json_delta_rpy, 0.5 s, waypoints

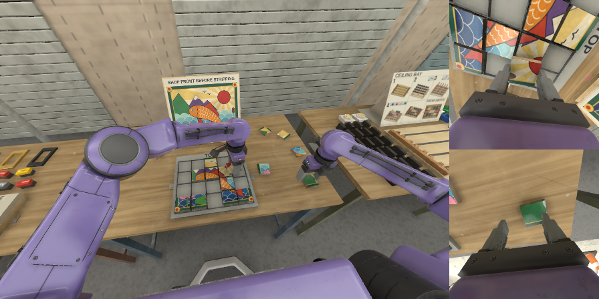R 407 -413 52, 1 1 -100, -3 -100 -1, 70. L 500 -109 62, -1 1 -100, 99 14 -1, 55. Base. Camera 128 -13 605, 66 -10 -75, -15 -99 0

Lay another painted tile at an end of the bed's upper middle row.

{"right": {"position": {"x": -0.2, "y": -28.3, "z": -18.0}, "rotation": {"roll": -0.5, "pitch": 0.1, "yaw": 4.5}}, "left": {"position": {"x": 2.4, "y": -24.6, "z": -14.0}, "rotation": {"roll": -0.5, "pitch": -0.4, "yaw": -8.0}, "grip": 0.49}}
